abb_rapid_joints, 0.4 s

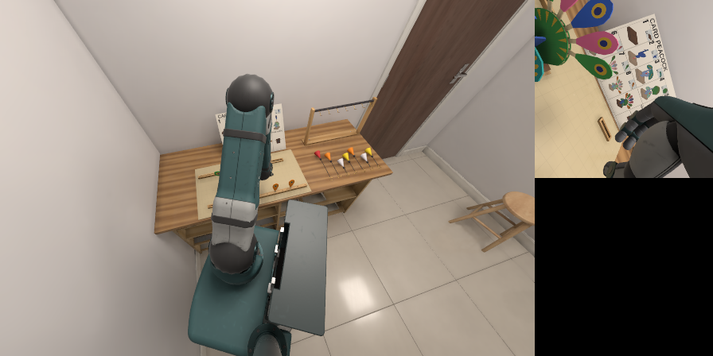R joints 88 39 134 -41 -38, 64 -474 966, -36 -28 -89, 52 -85 6, 28, tips 15 25 124, 21 68 125, 4 68 125. Torso joints 776. Base. Head -78 54. Camera -45 102 1718, 12 -57 -81, -98 -21 0
MoveAbsJ [88.4,39.2,133.6,-40.6,-38.0], vmax, fine, tool0;
g_MoveTo 28.4;
Set_thumb [15.4,24.8,123.7];
Set_index [21.2,68.1,125.0];
Set_middle [4.1,68.3,125.0];
Set_torso [775.8];
Set_base [0.0,0.0,0.0];
Set_head [-77.8,54.4];

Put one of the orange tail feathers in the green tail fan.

MoveAbsJ [98.0,49.6,128.5,-48.7,-49.5], vmax, fine, tool0;
g_MoveTo 29.0;
Set_thumb [15.3,24.7,123.6];
Set_index [21.3,68.0,125.1];
Set_middle [3.8,68.1,125.1];
